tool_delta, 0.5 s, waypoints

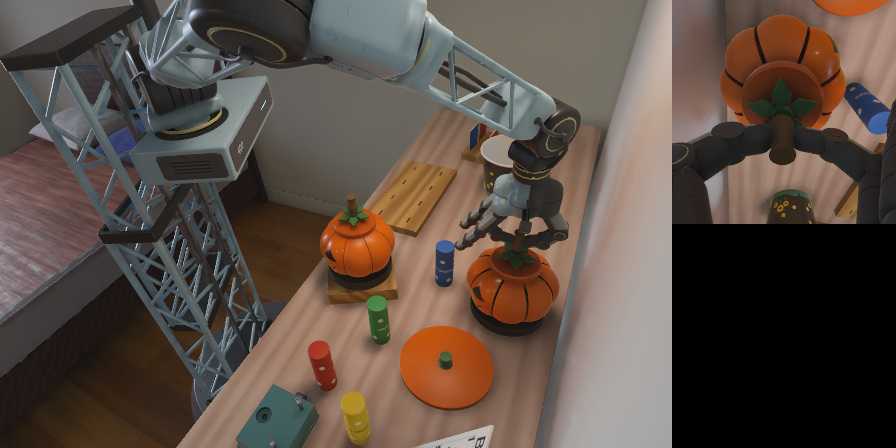R 282 615 623, 4 100 9, -92 0 39, 14, tips 0 -21 157, 30 106 172, 0 16 160, -30 107 171. Base. Camera 818, -9 64 77, 99 14 0

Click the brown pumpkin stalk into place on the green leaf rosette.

R501500511500500500487t500514492i500503498m500477486r500500500 B500500500
